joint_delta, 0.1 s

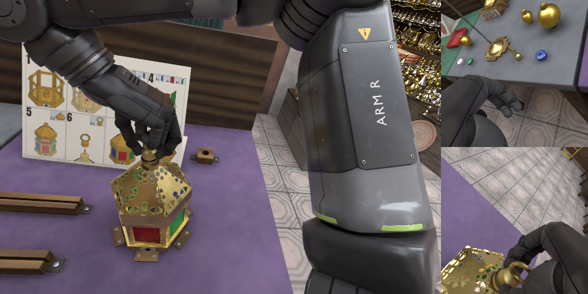R joints 153 23 -126 97 -44 115 -1, 412 -195 223, -3 1 -100, -58 -81 1, 18, tips 15 29 124, 24 61 125, 6 62 125, -10 43 56, -22 42 51. L joints 140 76 -102 112 86 -79 37, 494 362 203, 0 0 -100, -100 0 0, 48, tips 15 -15 125, 24 -78 126, 6 -78 125, -10 -41 66, -22 -39 59. Torso joints 151. Base. Head -46 30. Camera 165 -63 458, 48 -62 -62, -70 -70 15

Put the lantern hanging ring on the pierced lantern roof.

R497503453448611488669485t501516495i499493498m499491497r500500500l501499501 L501501501500501499500500t501499500i500501500m500500500r500500500l500500499 B500500500 E501500
